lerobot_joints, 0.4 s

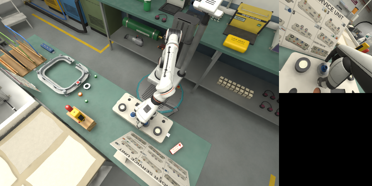R joints -23 8 88 -46 66 33, 661 178 77, 1 0 -100, 95 -30 1, 50, tips 21 18 176, 21 115 178, 9 62 105, -14 57 93, -30 55 83. Torso joints 272. Base. Camera 902 294 926, -41 -28 -87, -58 81 1
{"j1.pos": -23.0, "j2.pos": 8.5, "j3.pos": 88.2, "j4.pos": -46.2, "j5.pos": 65.8, "j6.pos": 33.1, "grip.pos": 36, "thumb_x.pos": 20.9, "thumb_y.pos": 17.6, "thumb_z.pos": 176.3, "index_x.pos": 21.1, "index_y.pos": 115.3, "index_z.pos": 178.0, "middle_x.pos": 9.2, "middle_y.pos": 61.8, "middle_z.pos": 105.2, "ring_x.pos": -14.1, "ring_y.pos": 57.2, "ring_z.pos": 92.9, "little_x.pos": -30.4, "little_y.pos": 54.6, "little_z.pos": 82.9, "t1.pos": 271.7, "forward.pos": 0.0, "left.pos": 0.0, "turn_left.pos": 0.0}

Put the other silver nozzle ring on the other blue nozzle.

{"j1.pos": -19.0, "j2.pos": 6.4, "j3.pos": 86.2, "j4.pos": -43.7, "j5.pos": 68.0, "j6.pos": 25.9, "grip.pos": 36, "thumb_x.pos": 20.6, "thumb_y.pos": 17.8, "thumb_z.pos": 176.3, "index_x.pos": 21.1, "index_y.pos": 115.2, "index_z.pos": 178.0, "middle_x.pos": 9.2, "middle_y.pos": 61.9, "middle_z.pos": 104.9, "ring_x.pos": -14.1, "ring_y.pos": 57.2, "ring_z.pos": 92.9, "little_x.pos": -29.7, "little_y.pos": 54.7, "little_z.pos": 84.0, "t1.pos": 271.6, "forward.pos": 0.0, "left.pos": 0.1, "turn_left.pos": 0.0}
